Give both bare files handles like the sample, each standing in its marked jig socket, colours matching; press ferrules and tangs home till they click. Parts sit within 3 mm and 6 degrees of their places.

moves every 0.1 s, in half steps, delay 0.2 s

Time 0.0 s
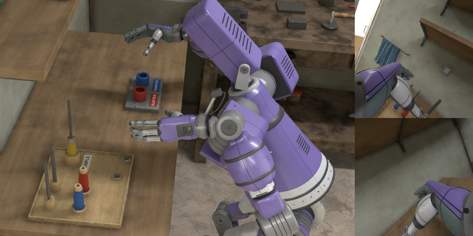C538 R479757676426540446440494579096t515488623i521606624m504606625r487607622e567795717 L496732537439538569577507563096t515512623i521394624m504394625r487393622e581775490

hold
R500502500 L500498500e509494503
L500492500e523480506
Re512496498 L502484500e530470507
R500502500e518492497 L502476500e528464508
Re521490495 L502470500e525458506
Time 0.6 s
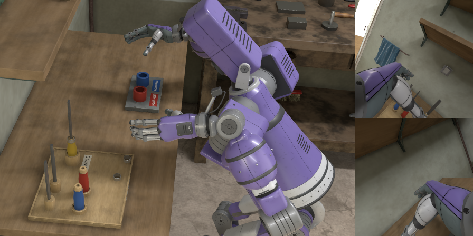C538 R479757676426540446440494579096t515488623i521606624m504606625r487607622e567795717 L496730537439538569577507563096t515512623i521394624m504394625r487393622e583773491

Re525488494 L500466500e523454504
Re527484494 L500462500e521450505
Re527482494 L500462500e519450503
Re527482492 L500464500e517452503
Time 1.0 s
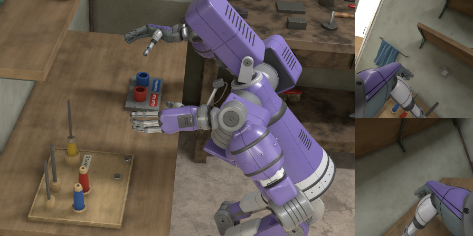C538 R479757676426540446440494579096t515488623i521606624m504606625r487607622e572793716 L496723537439538570577507563096t515512623i521394624m504394625r487393622e589763492

Re525482492 L500466500e516454501
R500500500e523482492 L500470500e514458502
Re519486493 L498476500e514464502
R500498500 L498482500e512470502
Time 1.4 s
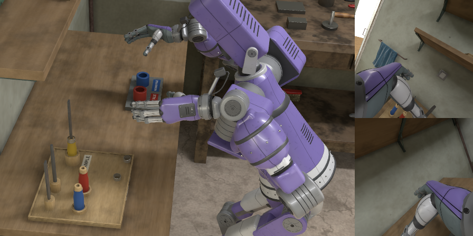C538 R479757676426540446440494579096t515488623i521606624m504606625r487607622e578789715 L496715537439538570577507563096t515512623i521394624m504394625r487393622e593752492

L498490500e509480503
hold
hold
hold
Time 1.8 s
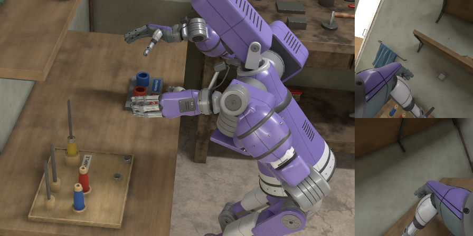C538 R479757676426540446440494579096t515488623i521606624m504606625r487607622e581786713 L496712537439539569577507563096t515512623i521394624m504394625r487393622e595746493

hold
hold
B499501502
B493505510
B485512522
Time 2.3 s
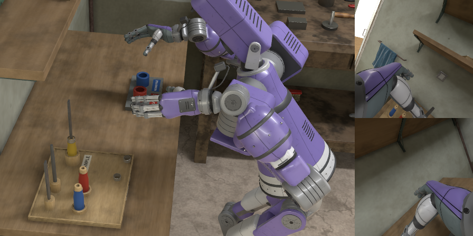C538 R479757676426540446440494579096t515488623i521606624m504606625r487607622e580786713 L496712537439538569577507563096t515512623i521394624m504394625r487393622e595745493

B476518536
L505500491 B468523547
R504498497 B462527555
B459530560
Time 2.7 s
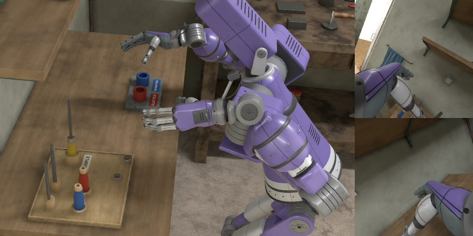C538 R478757658430540440433494574096t515488623i521606624m504606625r487607622e577786706 L506712521434539564572507569096t515512623i521394624m504394625r487393622e605745487

B457531562
B457530562
B461528557
B466525550
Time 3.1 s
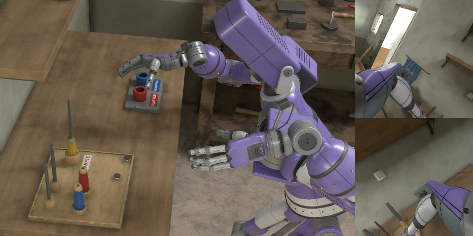C538 R481757617442540429421494561096t515488623i521606624m504606625r487607622e569786683 L534712487423538551557507582096t515512623i521394624m504394625r487393622e637745472

B471521543
B479515532
B489508517
hold
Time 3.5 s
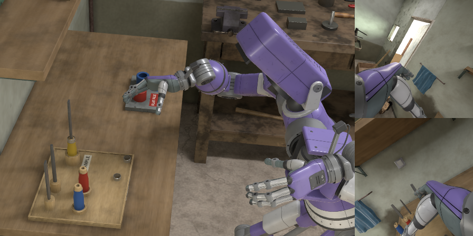C538 R489757585453540421413494548096t515488623i521606624m504606625r487607622e566786662 L560712464416538539545507589096t515512623i521394624m504394625r487393622e666745465

hold
hold
hold
hold
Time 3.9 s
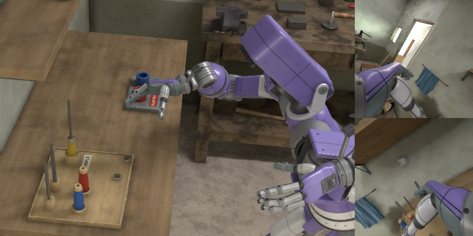C538 R490757582455540420412494547096t515488623i521606624m504606625r487607622e566786658 L563712463416539538543507590096t515512623i521394624m504394625r487393622e672745464

hold
hold
hold
Ri501500500r500495501
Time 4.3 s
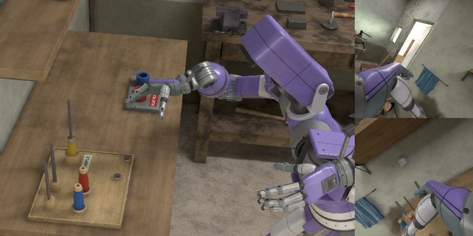C538 R490757582455540420412494547096t515488623i521606624m504606625r487607622e566786658 L563712463416538538543507590096t515512623i521394624m504394625r487393622e672745464

Rm501500500r500472499
Ri502500500m502500500r501440477
Rr502442452
Rr505469452
Rr502493469
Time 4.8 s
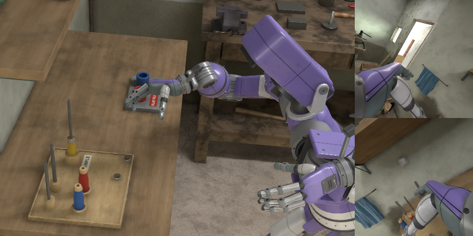C538 R490757582455540420412494547096t515488623i522605624m505606625r485572618e566786658 L563712463416538538543507590096t515512623i521394624m504394625r487393622e672745464

hold
Rr500500495
R496502499
R487506496
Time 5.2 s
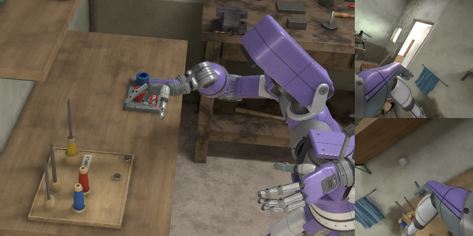C538 R490757582455540420412494547096t515488623i523606624m506606625r490540568e566786658 L563712463416538538543507590096t515512623i521394624m504394625r487393622e672745464

R474510490504496497500t500504501i500493501m500496500
R453518483510490496500t500510501i500487501m500490500
R433526476513486494500t500511501i501486501m500488500
R416534471517484491500t500512500i501489500m500488500
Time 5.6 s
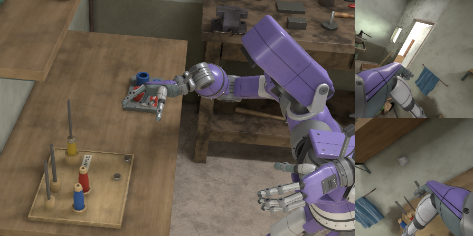C538 R487758581456541420411494546096t515489623i523603625m506605625r490541566e565786657 L563712463416538538543507590096t515512623i521394624m504394625r487393622e672745464

R409538466519482491500t500512500i500489500m500488500
R405544463521480491500t500513500i500489500m500488500
R407546464521480491500t500512500i500496500m501488500
R409548466521480491500t500504500i500495500m501495500
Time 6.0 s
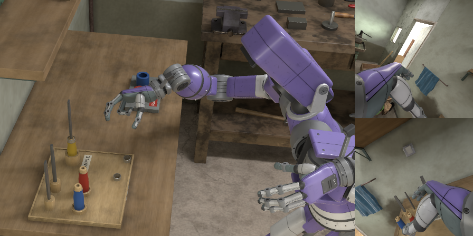C538 R470765575469553421406495534069t515504624i524586626m506590625r490541566e554782650 L563712463416538538543507590096t515512623i521394624m504394625r487393622e672745464

R416552469519482491500t500503500m500496500
R429552473517484491500t500502500i500498500
R446546480513488494500t501517498i499492499m499491498r500500498
R466534489508494499500t500502500i500499500m500499500r500500499
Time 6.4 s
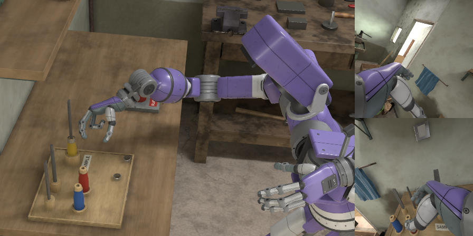C538 R452777567485566426402498518051t515513624i524579626m507580625r490541566e542774637 L563712463416538538543507590096t515512623i521394624m504394625r487393622e672745464

R483520495i500501500
R494510499t499493501r500500501
hold
R500500500
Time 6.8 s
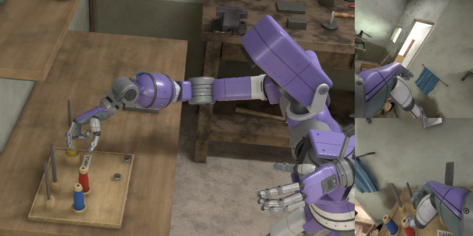C538 R444784564491571430401500512042t515519624i523576625m506576625r490541565e537771629 L563712463416538538543507590096t515512623i521394624m504394625r487393622e672745464

hold
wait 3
R502508498
R505518493
R510532488502498498500
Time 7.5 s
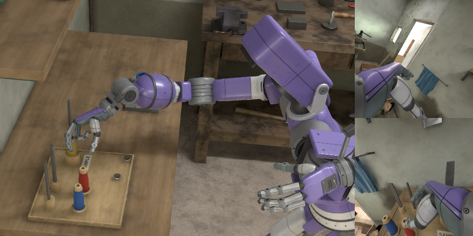C538 R444785564491571430401500512046t515516625i524577625m506578625r490541566e537771629 L563712463416538538543507590096t515512623i521394624m504394625r487393622e672745464

R512542484
R509550478e508530485
R502554475t500504500i500497500m500497500
R498548476i500499500m500499500
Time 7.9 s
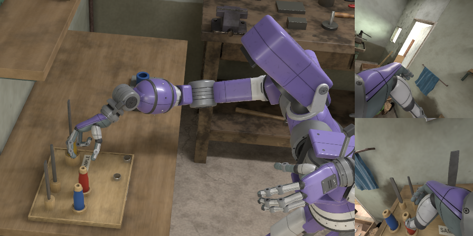C538 R445791562492571430401501512046t515516625i524577625m506578625r490541566e538774628 L563712463416538538543507590096t515512623i521394624m504394625r487393622e672745464

R499538480t501509498i500496499m500496499r500500498
R500528486t500505500i500496500m500496500r500499500
R498520490t500504500i500496500m500495500
Ri500496501m500496501r500500501
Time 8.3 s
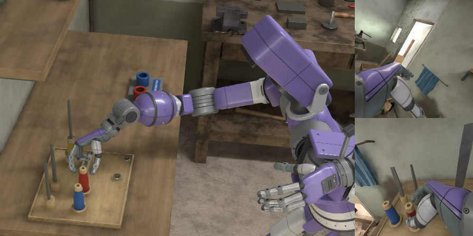C538 R446801557492571430401501511039t515521624i524575625m506575625r490541566e539779624 L563712463416538538543507590096t515512623i521394624m504394625r487393622e672745464

R500502498t500503500i500495500m500495500
R500500500t500504500i500495500m500495500
Ri500494500m500494500
Rt500499500i500495500m500499500
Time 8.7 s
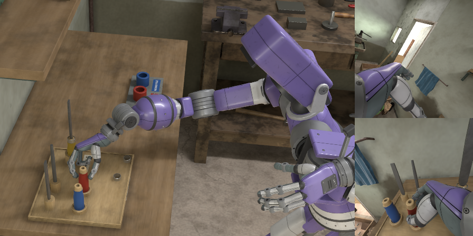C538 R445804556492571430401501512030t515525624i524570626m506569626r490540566e539780622 L563712463416538538543507590096t515512623i521394624m504394625r487393622e672745464

Ri500494500
Rt500504499i500498499m500497499
Rt501512497i499497498m500494498r500500498
Rt501518495i499495498m500492497r500500497
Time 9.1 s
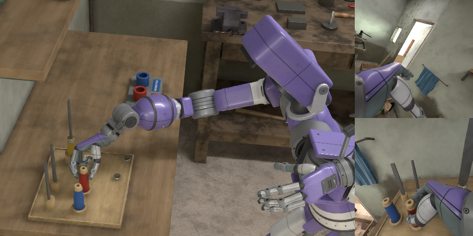C538 R445804556492571430401501512026t515525625i524564626m506567626r490540566e539780622 L563712463416538538543507590096t515512623i521394624m504394625r487393622e672745464

Rt501519495i499493498m500491497r500500497
R500498500t501517496r500500497
R500490500i499492498r500500497
R500476500r500500497
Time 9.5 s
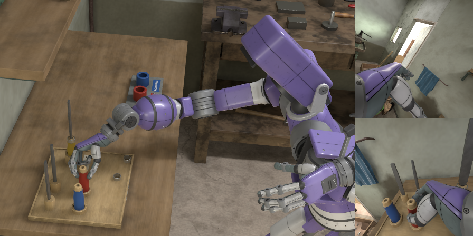C538 R445804556492571430401500512021t515528624i524563625m507566625r490540563e539780622 L563712463416538538543507590096t515512623i521394624m504394625r487393622e672745464

R503456504r500501497
R504436512
R510428535r500501497
R519430558500502500500
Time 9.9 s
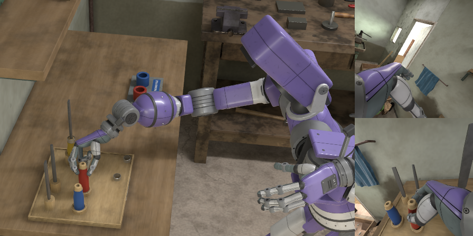C538 R446799556492571430401500512021t515529624i524563625m507566625r490541560e539778624 L563712463416538538543507590096t515512623i521394624m504394625r487393622e672745464

R525440579500512500500
R530452588502520498500r500501499
R533466592502524498500e535502567
R534472596502528498500e539504565
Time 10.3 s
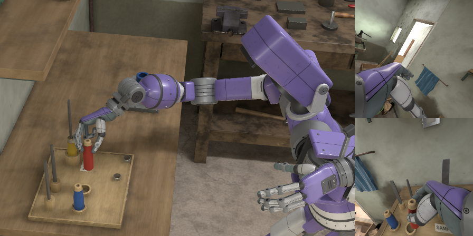C538 R449784568489571431401500516021t515529624i524563625m507565625r490542557e540774635 L563712463416538538543507590096t515512623i521394624m504394625r487393622e672745464

R536482600502528498500
R536488600502528498500
R534492600502530498500
R534496598502528498500
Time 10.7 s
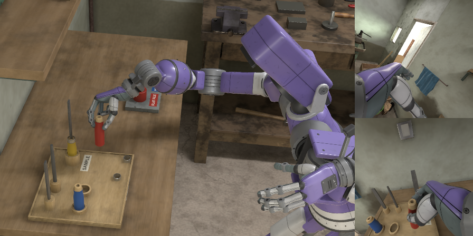C538 R456777589476573435406501535021t515529624i524563625m507565625r490543556e549774649 L563712463416538538543507590096t515512623i521394624m504394625r487393622e672745464

R536498598502528498500
R536500600502528498500
R536500600504528497500
R534500600504528497500
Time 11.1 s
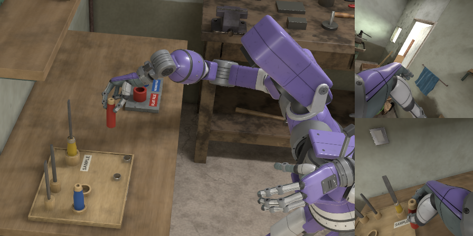C538 R463776611464574443417502555021t515529624i524563625m507565625r490543556e560772662 L563712463416538538543507590096t515512623i521394624m504394625r487393622e672745464

R534500598502528498500
R534500596502528498500
R534500598502530498500
R534502598502530498500
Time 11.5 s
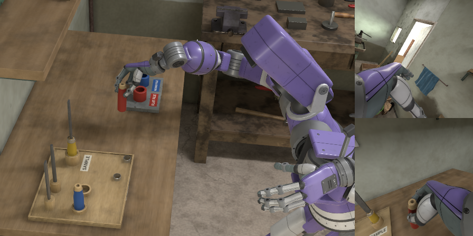C538 R471776633453575453430502572021t515529624i524563625m507565625r490543556e572768672 L563712463416538538543507590096t515512623i521394624m504394625r487393622e672745464

R534504596504528497500t502516495i499493498m499490496
R534504598504528497500
R532510598502528498500
R531518594502528498500
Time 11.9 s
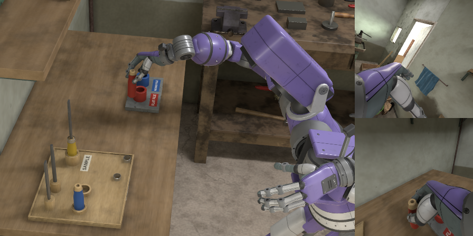C538 R478777655445576465448501585020t515529624i524563625m507565625r490543556e584761679 L563712463416538538543507590096t515512623i521394624m504394625r487393622e672745464

R527524581502526498500
R521526566502522500500
R513522542502514500500
R508516523502508500500
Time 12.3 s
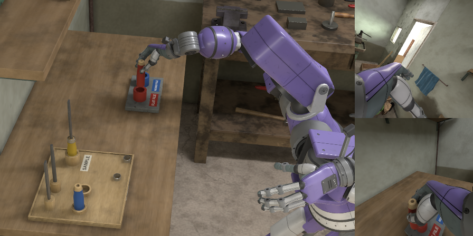C538 R485780676441577478467501594020t516529624i524563625m506565625r490543556e594753683 L563712463416538538543507590096t515512623i521394624m504394625r487393622e672745464

R504508510
R501502504502502498500
hold
R500500498500500500500
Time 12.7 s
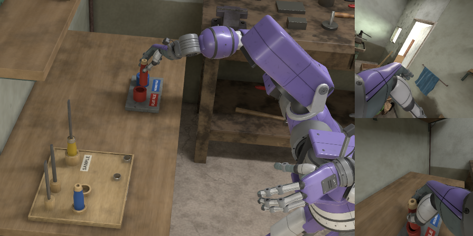C538 R487784682439578483474500596020t516529624i524563625m506565625r490543556e596750684 L563712463416538538543507590096t515512623i521394624m504394625r487393622e672745464

hold
hold
hold
R494508499504500499500
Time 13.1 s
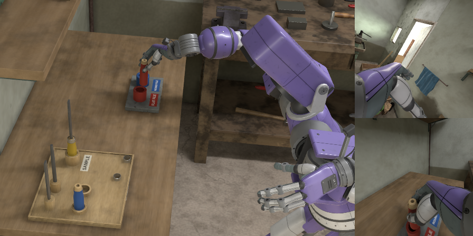C538 R487784682439578484474500597020t516529624i524563625m506565625r490543556e596751683 L563712463416538538543507590096t515512623i521394624m504394625r487393622e672745464

R487516496506500497500
R485522494506500497500
R485524494506500497500t500515496m500491497
R491526497
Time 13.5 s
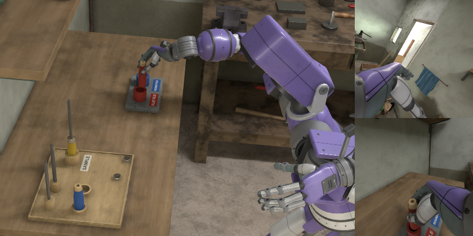C538 R485786682441579486474498596020t516529624i524563625m506565625r490543556e594754683 L563712463416538538543507590096t515512623i521394624m504394625r487393622e672745464

R498524500
R500526500
R500530500
R500538500
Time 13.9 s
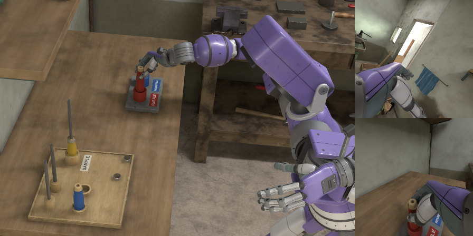C538 R483792681441580488474496596020t516529624i524563625m506565625r490543556e592758682 L563712463416538538543507590096t515512623i521394624m504394625r487393622e672745464

R500540500
R500530500
R502522498
hold
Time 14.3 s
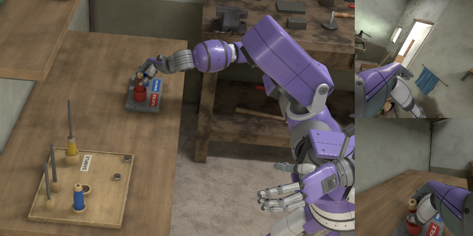C538 R483800682441580488474496596020t516529624i524562625m506565625r490543556e592760681 L563712463416538538543507590096t515512623i521394624m504394625r487393622e672745464

R500502498
hold
hold
R500502500t500508498i499497499m500495498
R500504500t501500500i500499500m500499500
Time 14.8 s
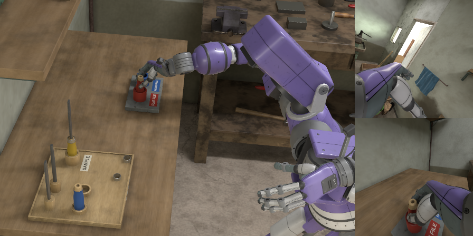C538 R483802681441580488474496596020t515529624i524563625m506565625r490543556e592761681 L563712463416538538543507590096t515512623i521394624m504394625r487393622e672745464

Rt500499500i500501500m500501500
Rt500498500i500502500m500502500
Rt500498500i500502500m500502500
Rt500497500i500503500m500502500
Rt500493500i500509500m500508500r500499504
Rt499493500m499509500r500499505
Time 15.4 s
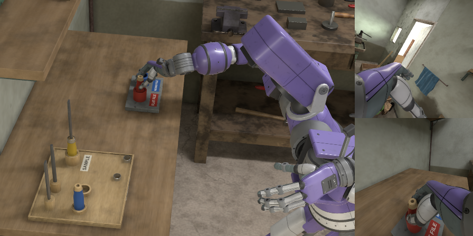C538 R483802681441580487474496596026t516526624i524565625m507568626r490543556e592761681 L563712463416538538543507590096t515512623i521394624m504394625r487393622e672745464

Rm500505500r500499505
Rr500499505
R502492500m500498500r500499505
R506482501
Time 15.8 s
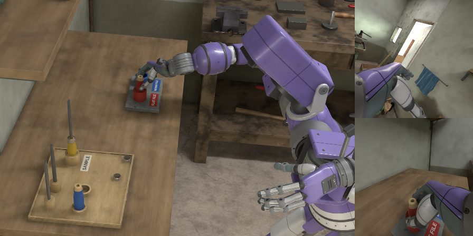C538 R483802681441580487474496596041t515519624i524574625m506576626r490541561e592762681 L563712463416538538543507590096t515512623i521394624m504394625r487393622e672745464

R511462504
R517442505i500501500
R519428495500496500500t500497500i500504500m500503500
R517422479500492500500
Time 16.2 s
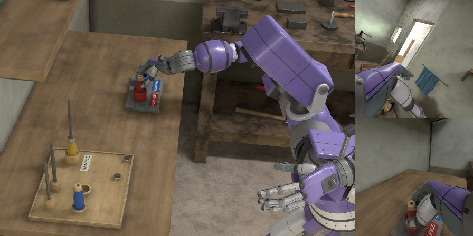C538 R485798682441580488474496596041t515518624i524574625m506574626r490540566e593759682 L563712463416538538543507590096t515512623i521394624m504394625r487393622e672745464

R507426454498486500500
R495434428498480500500
R484450411498478500500
R477466404496478503500
